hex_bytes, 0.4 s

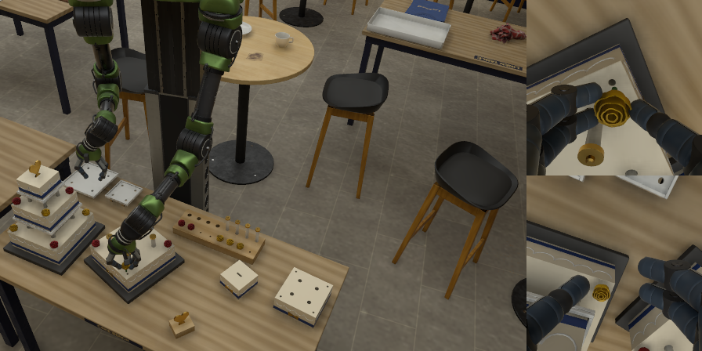R -559 1341 1470, 0 100 0, 100 0 5, 38, tips 0 -28 146, 12 27 146, -12 27 147. L -372 1421 1109, -2 100 7, -95 0 -32, 21, tips 0 20 145, 12 -18 146, -12 -18 147. Base. Camera 2293, 5 66 75, 100 -7 0

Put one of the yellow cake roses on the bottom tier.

800800800800800800B188008008008008008008008008008177F482284F7E67F9F3B8008008008008008008008087F4800800800
